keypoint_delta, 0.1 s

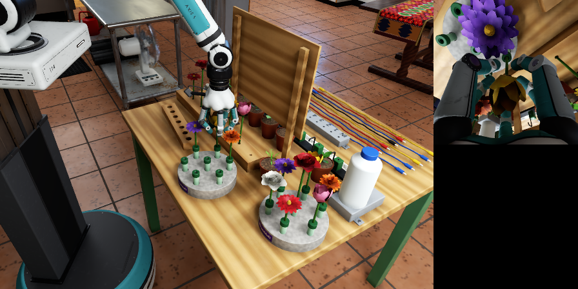R 10 612 876, -1 100 -2, 91 2 41, 37, tips 0 -27 146, 26 -8 147, 15 22 146, -15 21 146, -26 -8 146. Base. Camera 1578, 1 61 79, 100 -1 0

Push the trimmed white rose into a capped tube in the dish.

R500493500484499494517499509t500490500i509496500m507508500r493508500l491497500 B500500500
